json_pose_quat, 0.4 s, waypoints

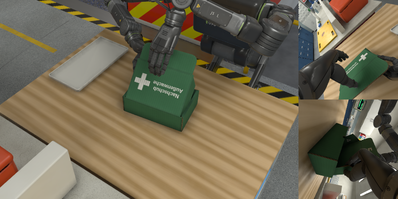R 544 -119 116, 92 25 -29, -21 96 17, 1, tips 15 32 124, 22 46 124, 4 50 124, -13 52 123, -26 55 110. L 550 -18 223, -14 1 -99, -99 6 14, 89, tips 15 5 125, 21 -99 126, 4 -99 125, -12 -99 122, -28 -99 105. Base. Camera 1329 466 953, -58 -40 -71, -56 83 0
{"right": {"position": [0.544, -0.119, 0.116], "rotation": [0.580, -0.036, 0.803, 0.131], "gripper": 0.001, "thumb": [0.015, 0.032, 0.124], "index": [0.022, 0.046, 0.124], "middle": [0.004, 0.050, 0.124], "ring": [-0.013, 0.052, 0.123], "little": [-0.026, 0.055, 0.110]}, "left": {"position": [0.550, -0.018, 0.223], "rotation": [0.049, 0.685, -0.725, -0.053], "gripper": 0.089, "thumb": [0.015, 0.005, 0.125], "index": [0.021, -0.099, 0.126], "middle": [0.004, -0.099, 0.125], "ring": [-0.012, -0.099, 0.122], "little": [-0.028, -0.099, 0.105]}, "base": [0.000, 0.000, 0.000]}

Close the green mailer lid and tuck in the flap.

{"right": {"position": [0.513, -0.125, 0.135], "rotation": [0.576, -0.033, 0.806, 0.130], "gripper": 0.014, "thumb": [0.015, 0.024, 0.124], "index": [0.021, 0.058, 0.125], "middle": [0.004, 0.061, 0.124], "ring": [-0.013, 0.062, 0.121], "little": [-0.025, 0.063, 0.109]}, "left": {"rotation": [0.049, 0.688, -0.722, -0.053], "gripper": 0.090, "index": [0.020, -0.098, 0.125], "little": [-0.027, -0.099, 0.105]}}
